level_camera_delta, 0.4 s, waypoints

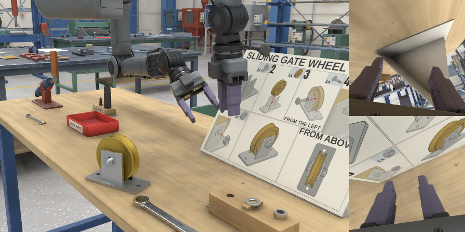R 134 214 897, 7 100 6, 32 4 -95, 36. L 88 268 1079, 47 59 -66, 87 -44 22, 70. Base. Camera 355, 0 25 97, 100 -1 0

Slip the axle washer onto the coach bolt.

R500511348497482503500 L500500500 B500500500
